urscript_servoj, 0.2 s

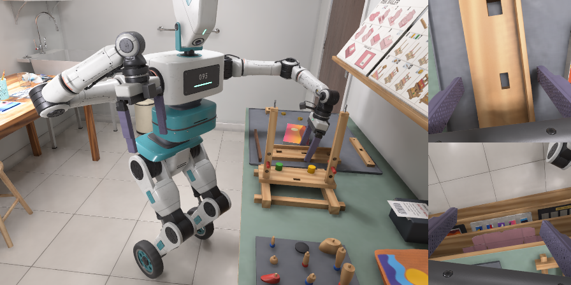R joints 145 88 -106 121 -70 114 -157, 313 -394 1009, 14 3 -99, -26 97 0, 128. L joints 92 47 -102 79 -75 85 -113, 495 285 781, -17 -13 -98, -61 79 0, 113. Torso joints 256. Base. Camera 961 -850 1379, -59 68 -44, 74 67 3
servoj([2.5268, 1.5322, -1.8518, 2.1132, -1.2167, 1.9878, -2.7394]) # right
rq_move(0) # right
servoj([1.6037, 0.8185, -1.7747, 1.3718, -1.3122, 1.4829, -1.9648]) # left
rq_move(29) # left
set_torso([0.256])
set_base([0.000, 0.000, 0.0000])

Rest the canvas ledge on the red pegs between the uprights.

servoj([1.5847, 0.8166, -1.7773, 1.3683, -1.3212, 1.4629, -1.9685]) # left
set_base([0.000, 0.000, -0.0002])
